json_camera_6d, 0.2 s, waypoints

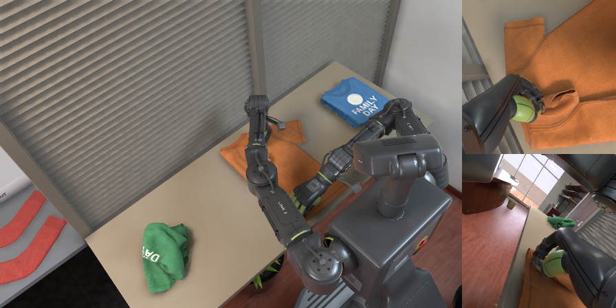R 235 205 1409, -22 79 58, -79 20 -57, 0, tips 15 43 122, 21 57 125, 5 56 124, -13 52 122, -27 54 109. L 94 -21 1594, -35 81 47, -58 21 -79, 0, tips 16 -47 121, 21 -60 125, 4 -57 124, -12 -54 121, -28 -56 109. Base. Camera 1290, -12 -60 -79
{"right": {"position": [0.235, 0.205, 1.409], "rotation": [0.571, 0.582, -0.580, -0.792, 0.204, -0.575], "gripper": 0.000, "thumb": [0.015, 0.043, 0.122], "index": [0.021, 0.057, 0.125], "middle": [0.005, 0.056, 0.124], "ring": [-0.013, 0.052, 0.122], "little": [-0.027, 0.054, 0.109]}, "left": {"position": [0.094, -0.021, 1.594], "rotation": [0.738, 0.549, -0.393, -0.577, 0.211, -0.789], "gripper": 0.000, "thumb": [0.016, -0.047, 0.121], "index": [0.021, -0.060, 0.125], "middle": [0.004, -0.057, 0.124], "ring": [-0.012, -0.054, 0.121], "little": [-0.028, -0.056, 0.109]}, "base": [0.000, 0.000, 0.000]}

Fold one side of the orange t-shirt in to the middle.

{"right": {"position": [0.235, 0.205, 1.408], "rotation": [0.571, 0.582, -0.580, -0.792, 0.204, -0.575], "gripper": 0.000, "thumb": [0.018, 0.066, 0.111], "index": [0.020, 0.041, 0.118], "middle": [0.004, 0.051, 0.121], "ring": [-0.013, 0.052, 0.122], "little": [-0.027, 0.055, 0.109]}, "left": {"position": [0.094, -0.022, 1.591], "rotation": [0.737, 0.549, -0.393, -0.577, 0.210, -0.789], "gripper": 0.000, "thumb": [0.018, -0.064, 0.112], "index": [0.021, -0.044, 0.119], "middle": [0.005, -0.051, 0.121], "ring": [-0.012, -0.054, 0.121], "little": [-0.028, -0.056, 0.109]}, "base": [0.000, 0.000, 0.000]}
